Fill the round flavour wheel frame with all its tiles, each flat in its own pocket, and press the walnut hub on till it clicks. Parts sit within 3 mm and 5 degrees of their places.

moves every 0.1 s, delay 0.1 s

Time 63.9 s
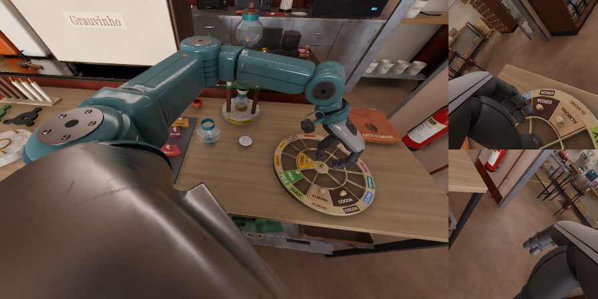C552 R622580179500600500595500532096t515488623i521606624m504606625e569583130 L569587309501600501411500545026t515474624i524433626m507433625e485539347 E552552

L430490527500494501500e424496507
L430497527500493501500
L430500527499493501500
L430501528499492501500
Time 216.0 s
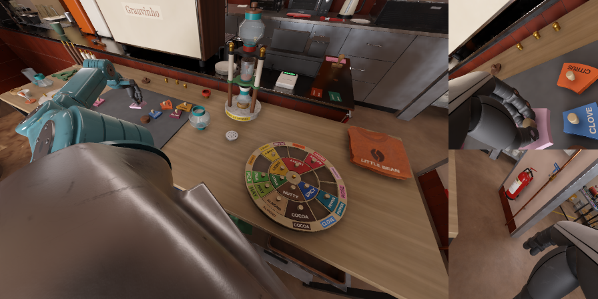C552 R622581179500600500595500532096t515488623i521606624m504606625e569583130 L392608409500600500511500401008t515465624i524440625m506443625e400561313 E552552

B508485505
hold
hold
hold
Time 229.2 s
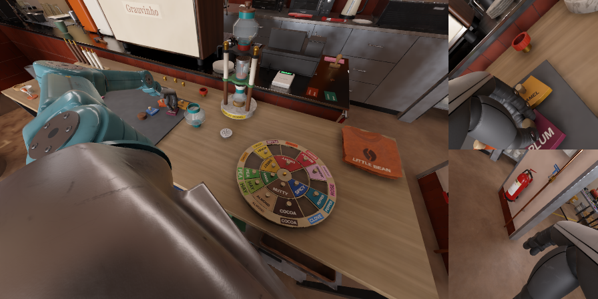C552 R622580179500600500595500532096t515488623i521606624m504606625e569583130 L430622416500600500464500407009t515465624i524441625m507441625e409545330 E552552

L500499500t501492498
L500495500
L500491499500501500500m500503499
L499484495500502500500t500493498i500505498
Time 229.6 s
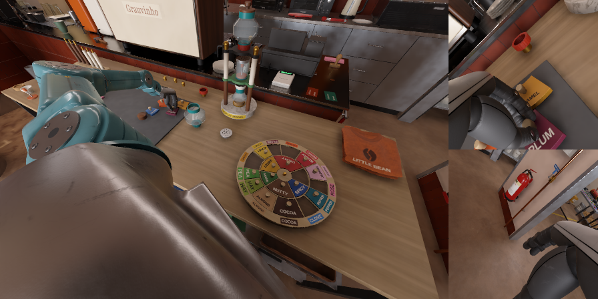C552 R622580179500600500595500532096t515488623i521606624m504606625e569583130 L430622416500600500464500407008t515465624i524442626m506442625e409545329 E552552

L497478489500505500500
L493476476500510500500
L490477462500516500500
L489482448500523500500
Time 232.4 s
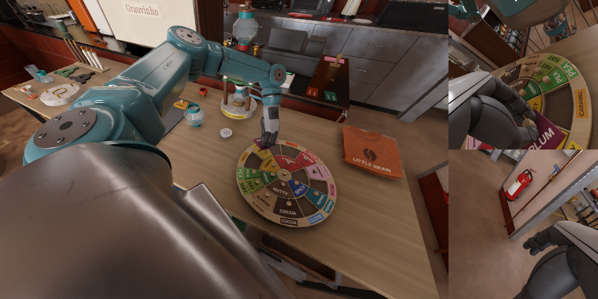C552 R622580179500600500595500531096t515488623i521606624m504606625e569583130 L541609344500600499489501599007t515464624i523442625m506442625e480537348 E552552

L525517504501507499500e537524482
L512514503e520517489
L504511502e509509494
L500506501
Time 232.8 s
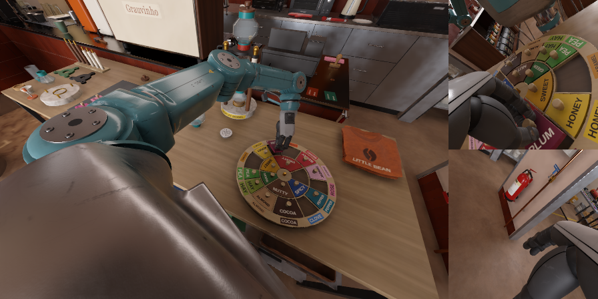C552 R622580179500600500595500532096t515488623i521606624m504606625e569583130 L554615345500600499501501600007t515464624i523442625m506442625e498546341 E552552

hold
hold
hold
L500501500500501500500
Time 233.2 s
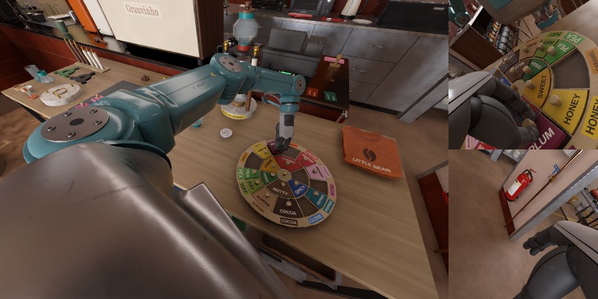C552 R622581179500600500595500532096t515488623i521606624m504606625e569583130 L554617345500600500501500600007t515464624i523442625m506442625e499547340 E552552

L500502500500502500500
L500504500t500493498
L500504500
L499505500
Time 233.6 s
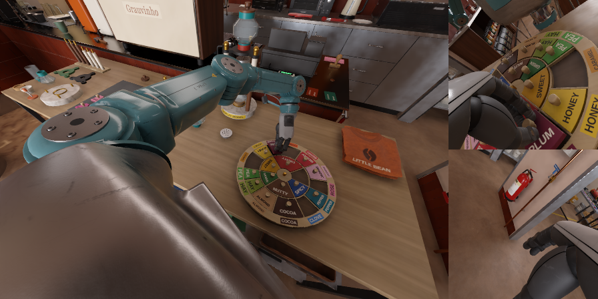C552 R622581179500600500595500532096t515488623i521606624m504606625e569583130 L554618346500600500502500600007t515464624i523442625m506442625e499548340 E552552

L500506500
L500506500
L500505500
L500504500
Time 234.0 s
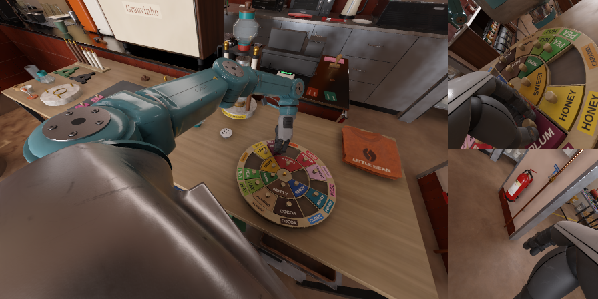C552 R622581179500600500595500532096t515488623i521606624m504606625e569583130 L554620345500600500502500600007t515464624i523442625m506442625e500549339 E552552

L500503500
hold
hold
hold
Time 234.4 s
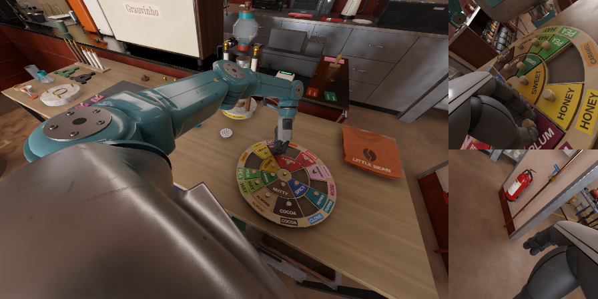C552 R622581179500600500595500532096t515488623i521606624m504606625e569583130 L554622346500600500502500600007t515464624i523442625m506442625e500550339 E552552

Lt500496499i500502499m500501499
Lt500499500i500500501m500501500
Lt500501500i500499500m500499500
Lt500502500i500498500m500498500
Lt500502500i500498499m500497500
Lt500503500i500497500m500497500
Lt500507500i500493500m500493500
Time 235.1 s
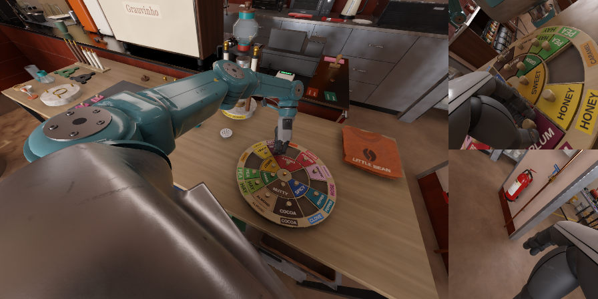C552 R622581179500600500595500532096t515488623i521606624m504606625e569583130 L554622346500600500502500600012t515467624i524440625m506440625e500550339 E552552

hold
hold
Li500498500
hold
hold
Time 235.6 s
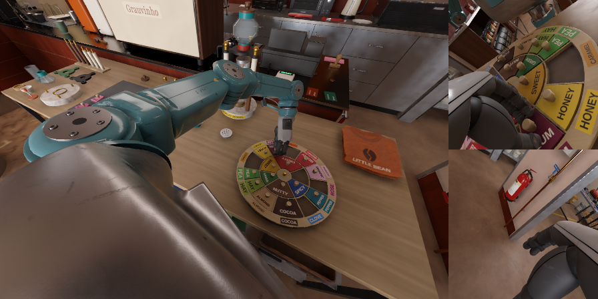C552 R622581179500600500595500532096t515488623i521606624m504606625e569583130 L554622346500600500502500600026t514473624i524433625m506433625e500550339 E552552

hold
L500499500
L500495500
L500491500
L499482499
L499472497
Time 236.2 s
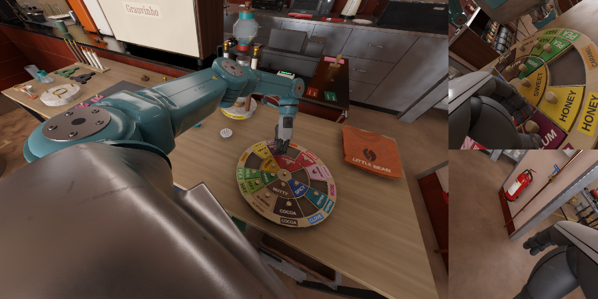C552 R622581179500600500595500532096t515488623i521606624m504606625e569583130 L554619345500600500502500600026t514473624i524433625m506433625e500549339 E552552

L497463493e485474511
L494457487e481469512
L490454482e477470512
L489454479e476472509
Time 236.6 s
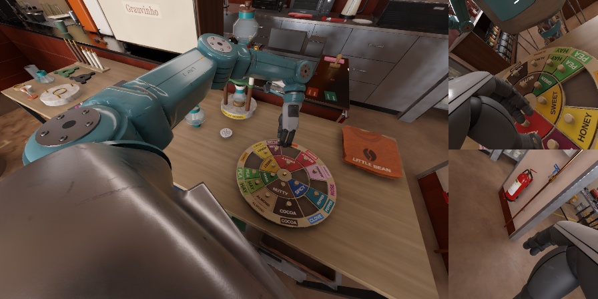C552 R622580179500600500595500532096t515488623i521606624m504606625e569583130 L552602341500600501502499600026t514473624i524433625m506433625e493538344 E552552

L489458479e480476506
L491465482e484480503
L493475487
L496486493
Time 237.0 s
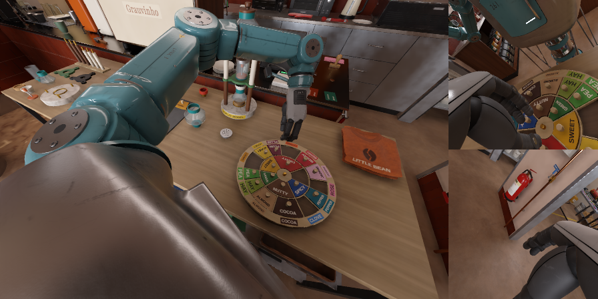C552 R622581179500600500595500532096t515488623i521606624m504606625e569583130 L548586333501600501502499600026t514473624i524433625m506433625e484528347 E552552

L499494498
hold
hold
hold
B499502500
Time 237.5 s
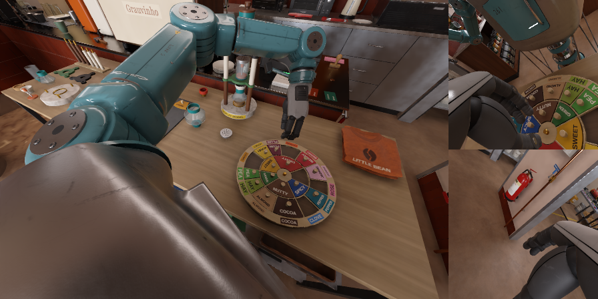C552 R622581179500600500595500532096t515488623i521606624m504606625e569583130 L547583332500600500502500600026t514473624i524433625m506433625e482526347 E552552

B497507500
L499500500 B494514500
B490521500
B487527500
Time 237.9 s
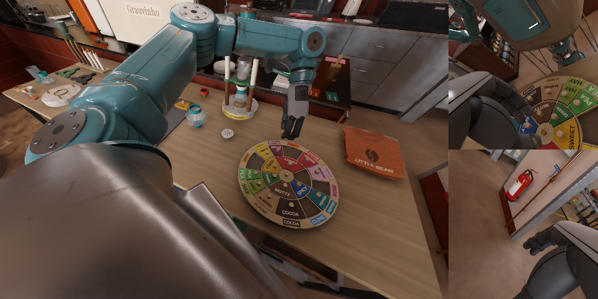C552 R622581179500600500595500532096t515488623i521606624m504606625e568583131 L547583332500600500502500600026t514473624i524433625m506433625e482526347 E552552

B485534500
B482540500
B480545500
B478549500
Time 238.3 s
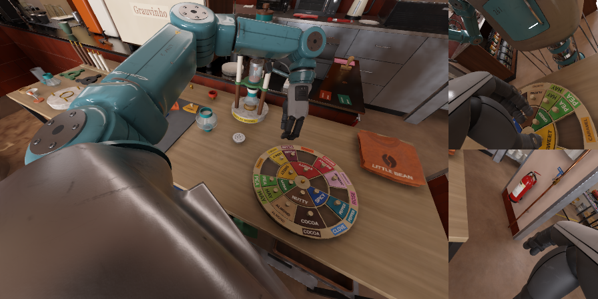C552 R622581179500600500595500532096t515488623i521606624m504606625e568583130 L547583332500600500502500600026t514473624i524433625m506433625e482526347 E552552

B476553499
L500500500 B474557499
B472560500
B472561500
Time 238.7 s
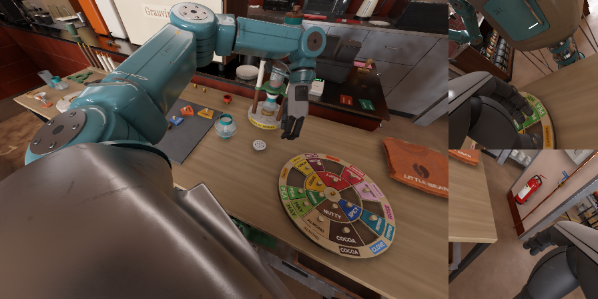C552 R622581179500600500595500532096t515488623i521606624m504606625e569583130 L547583332500600500502500600026t514473624i524433625m506433625e482526347 E552552

B472562500
B472563500
B471562500
B472561500
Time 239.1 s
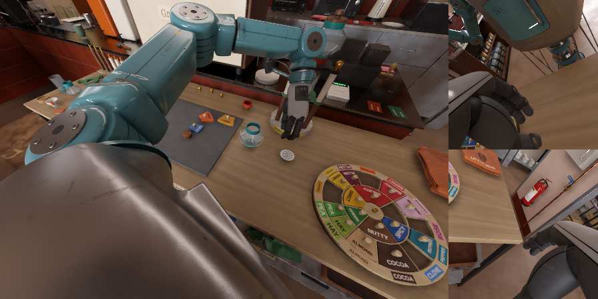C552 R622581179500600500595500532096t515488623i521606624m504606625e569583130 L547583332500600500502500600026t514473624i524433625m506433625e482526347 E552552

B473559500
B475556499
B477552499
B478548500
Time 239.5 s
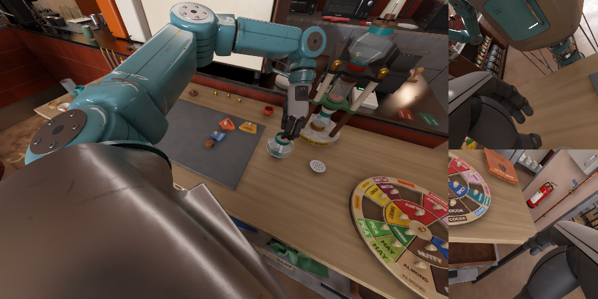C552 R622580179500600500595500532096t515488623i521606624m504606625e569583130 L547583332500600500502500600026t514473624i524433625m506433625e483526347 E552552

B480543500
B483537500
B486531500
B488525500
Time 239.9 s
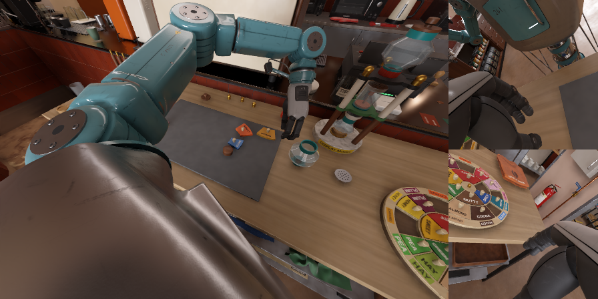C552 R622580179500600500595500531096t515488623i521606624m504606625e569583130 L547583332501600500502500600026t514473624i524433625m506433625e483526347 E552552

B491519500
B495512500
hold
hold
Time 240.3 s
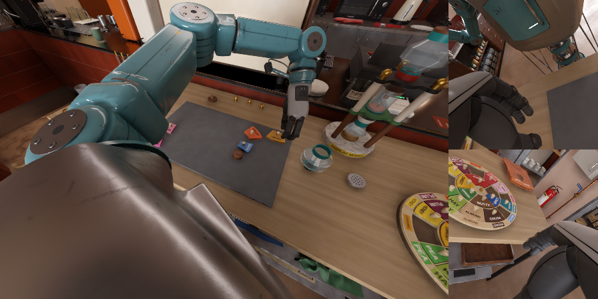C552 R622580179500600500595500531096t515488623i521606624m504606625e569583130 L547583332501600500502500600026t514473624i524433625m506433625e483526347 E552552

hold
hold
hold
hold
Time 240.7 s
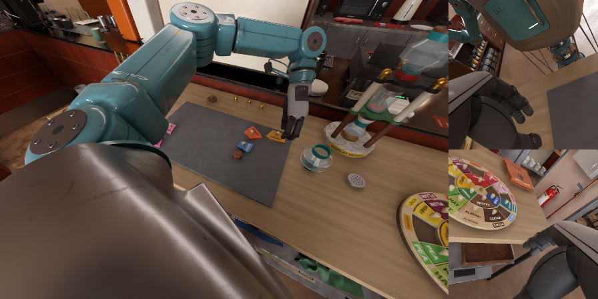C552 R622581179500600500595500532096t515488623i521606624m504606625e569583130 L547583332500600500502500600026t514473624i524433625m506433625e482526347 E552552

hold
hold
hold
L497506501
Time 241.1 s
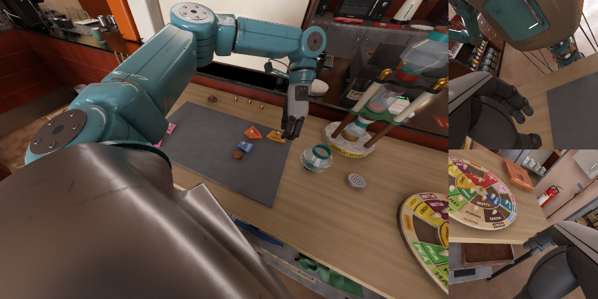C552 R622581179500600500595500532096t515488623i521606624m504606625e569583130 L547583332500600500502500600026t514473624i524433625m506433625e482526347 E552552

L493512503500499500500
L482521509500498500500
L469529515500497500500
L453534521500495500500e456514509
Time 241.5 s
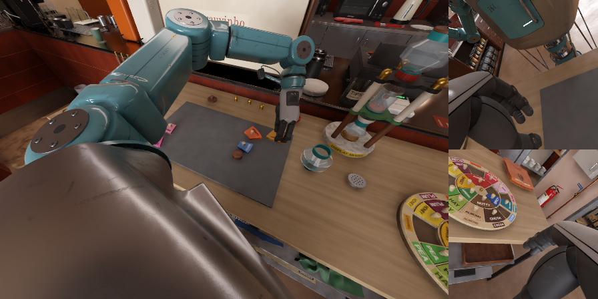C552 R622581179500600500595500532096t515488623i521606624m504606625e569583130 L541590335500600500500500600026t514473624i524433625m506433625e479529348 E552552

L440535527500493500500e444511506
L433534530500492500500e441512502
L430530531500492500500e442512497
L429521532500493500500
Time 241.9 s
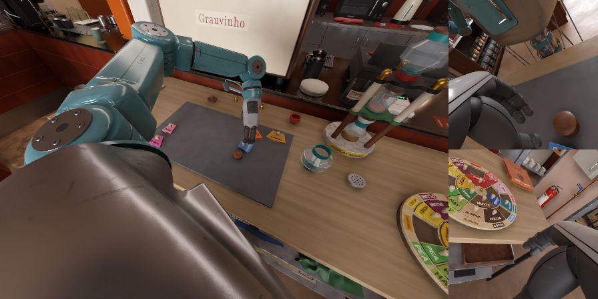C552 R622581179500600500595500532096t515488623i521606624m504606625e569583130 L516605346501600500490500599026t514473624i524433625m506433625e457534351 E552552

L429512532500493500500
L429506532500492501500
L430502532500492501500
L430500532500492501500
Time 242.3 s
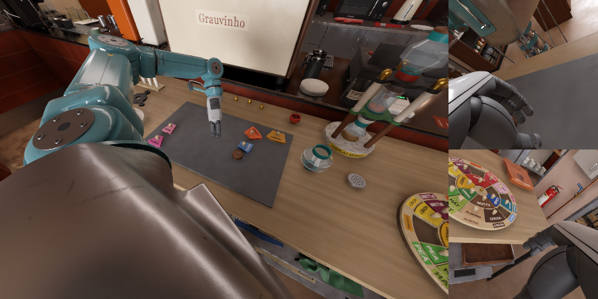C552 R622581179500600500595500532096t515488623i521606624m504606625e569584130 L486610360501600500479500598026t514473624i524433625m506433625e434538346 E552552

L430500532501492501500
L430500532500492501500
L431501531500493501500
L438504529500494501500
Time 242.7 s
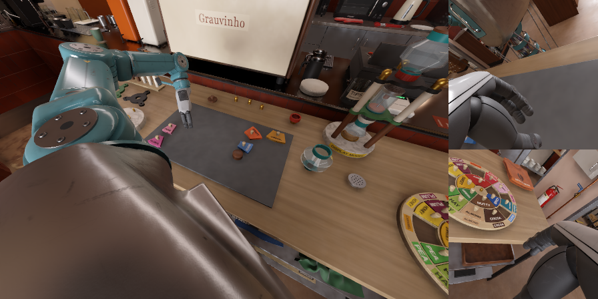C552 R622581179500600500595500532096t515488623i521606624m504606625e569584130 L455610373501600500467501594026t514473624i524433625m506433625e421540340 E552552

L447508525501494501500
L463512519501496501500
L477514512500498501500
L490513507
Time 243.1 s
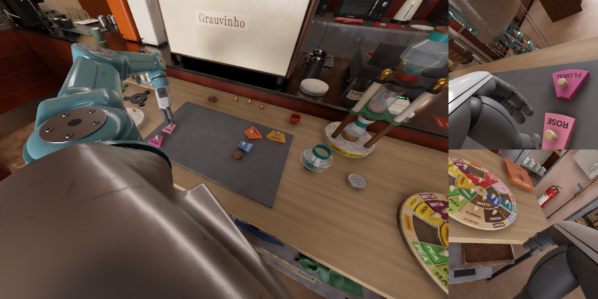C552 R622581179500600500595500532096t515488623i521606624m504606625e569584130 L435614382501600500460500592026t514473624i524433625m506433625e424542341 E552552

L497510503
L501505502501500500500
L501502501
hold
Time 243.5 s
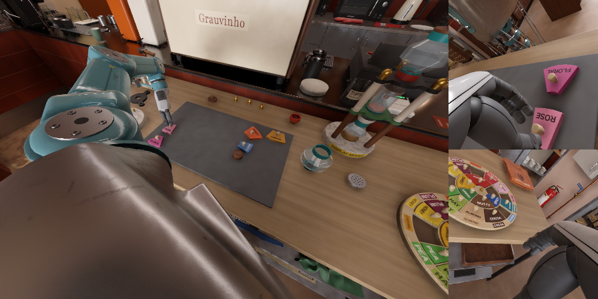C552 R622581179500600500595500532096t515488623i521606624m504606625e569584130 L433617383501600500460500592026t514473624i524433625m506433625e428544343 E552552

hold
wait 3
L501500499
hold
hold
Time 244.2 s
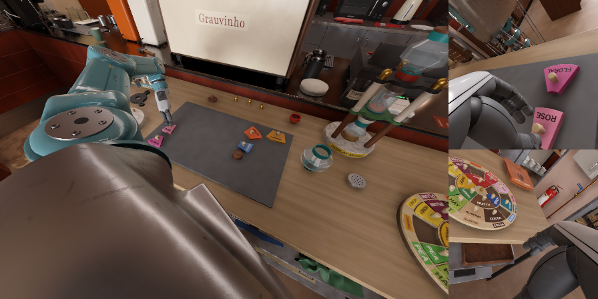C552 R622581179500600500595500532096t515488623i521606624m504606625e569583130 L434617383500600500460500592026t514473624i524433625m506433625e428544343 E552552

hold
L499505501t501494500i500505500m500505500
L499510501i500511500m500510500
L500513500i500505500m500507500
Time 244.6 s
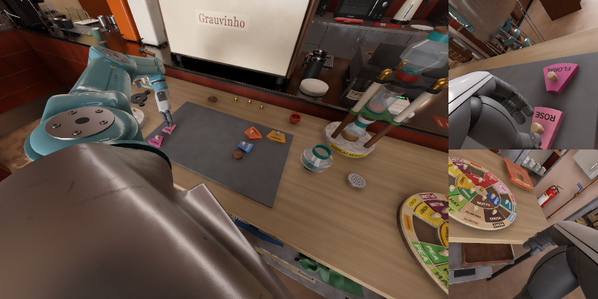C552 R622581179500600500595500532096t515488623i521606624m504606625e569583130 L433619383501600500460500592020t515471624i524435626m506436625e428544343 E552552

L500513500t500496500i500506500m500505500
L499508500t500496500
Lt500496500m500502500
Lt500498499i499501499
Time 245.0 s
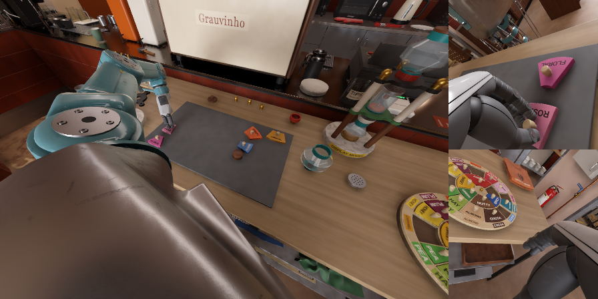C552 R622581179500600500595500532096t515488623i521606624m504606625e569584130 L433623383500600500460500592009t515466625i524442626m506442625e431547344 E552552

Lt500494497i499503498m500503498
hold
Lt501493498i500504499m500504499
L500499500m500503499
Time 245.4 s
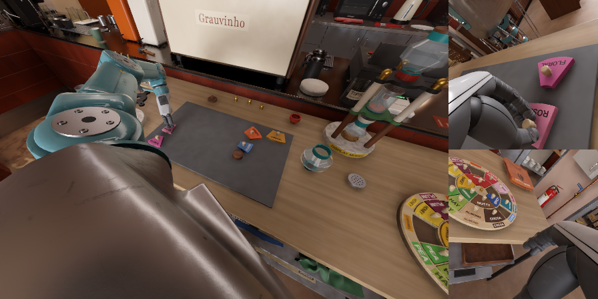C552 R622581179500600500595500532096t515488623i521606624m504606625e569584130 L433623383500600500460500592008t515465623i524442625m506443624e431547344 E552552

L500495500i499504499
L500490500
L500484500
L501479500
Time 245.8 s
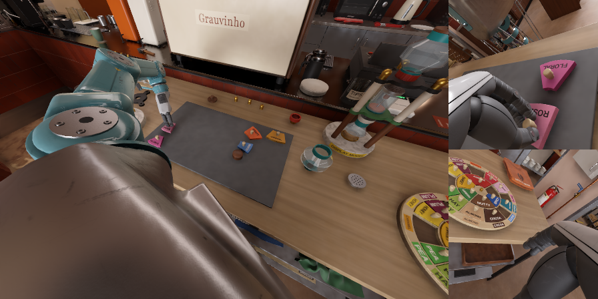C552 R622581179500600500595500532096t515488623i521606624m504606625e569584130 L433620383501600500460500592007t516465624i524443625m506443625e430546344 E552552

L500476500
L500477499
L500482499
L500488500
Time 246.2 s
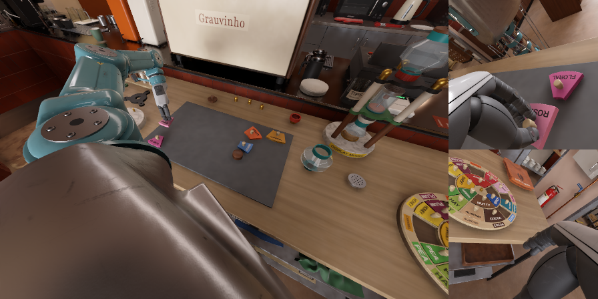C552 R622581179500600500595500532096t515488623i521606624m504606625e569583130 L433610383501600501460500592007t516465624i524443625m506443625e425542342 E552552

L500494500
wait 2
L500500500
B500499500
B503492497
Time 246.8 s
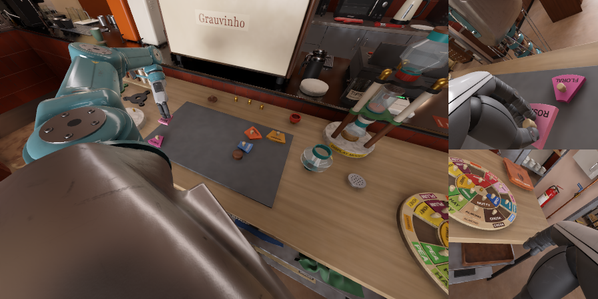C552 R622581179500600500595500532096t515488623i521606624m504606625e569584130 L433608383500600500460500592007t516465624i524443625m506443625e424541341 E552552

B507479492
B512465486
B516455482
B518449480
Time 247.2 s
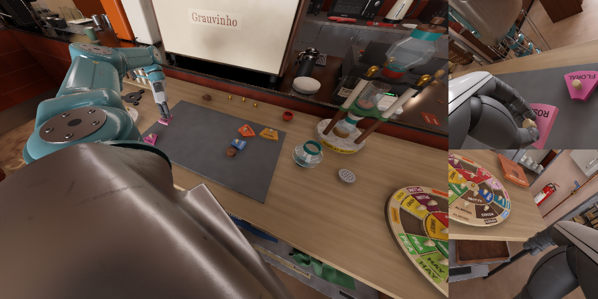C552 R622580179500600500595500531096t515488623i521606624m504606625e569583130 L434608383501600500460500592007t516465624i524443625m506443625e424541341 E552552

B518447480
B516450481
B514459484
B510471489
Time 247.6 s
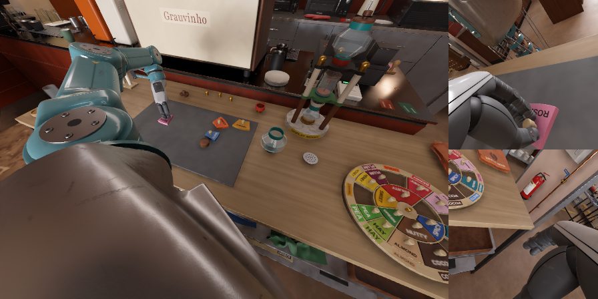C552 R622581179500600500595500532096t515488623i521606624m504606625e568583130 L433608383500600500460500592007t516465624i524443625m506443625e423541341 E552552

B505485494
B503493497
B506488495
B512474489
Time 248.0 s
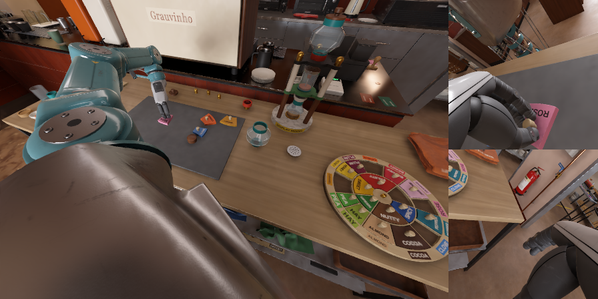C552 R622581179500600500595500532096t515488623i521606624m504606625e569584130 L433608383500600500460500592007t516465624i524443625m506443625e424541341 E552552

B518461484
B523453481
B524449480
B523451480
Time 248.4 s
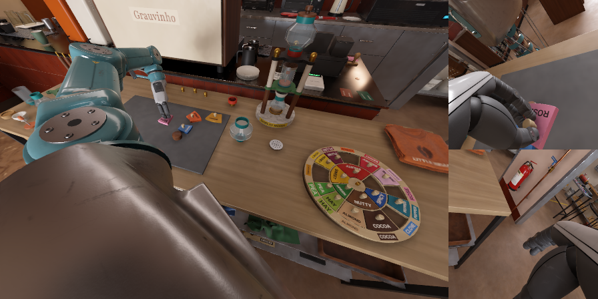C552 R622581179500600500595500531096t515488623i521606624m504606625e569584131 L433608383501600500460500592007t516465624i524443625m506443625e424541341 E552552

Lt499494499 B520457482
B515467487
B509481492
hold
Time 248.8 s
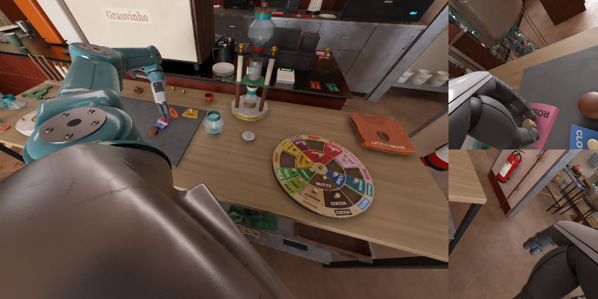C552 R622581179499600500595500532096t515488623i521606624m504606625e568584131 L433607383500600500460500592007t515465624i524443625m506443625e423541341 E552552

hold
Lt501496498i500503499
Lm500502499
hold
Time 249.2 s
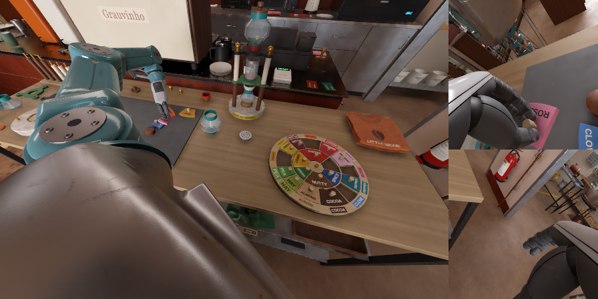C552 R622580179500600500595500532096t515488623i521606624m504606625e569584130 L434608383501600500460500592007t515465624i524443625m506443625e424541341 E552552

Lt500496499
hold
hold
L501500497
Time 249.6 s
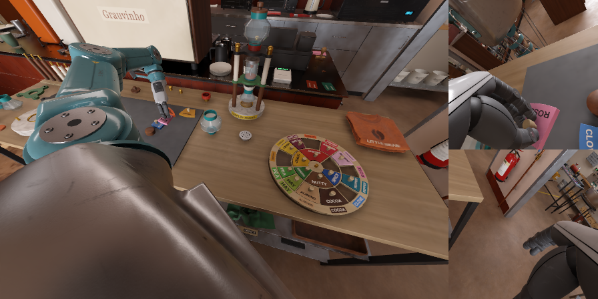C552 R622581179500600500595500532096t515488623i521606624m504606625e569584130 L433608383501600500460500592008t515466624i524443625m506443625e424541341 E552552

L502500493
L506500482500498500500
L511500470500497500500
L518499456500495500500
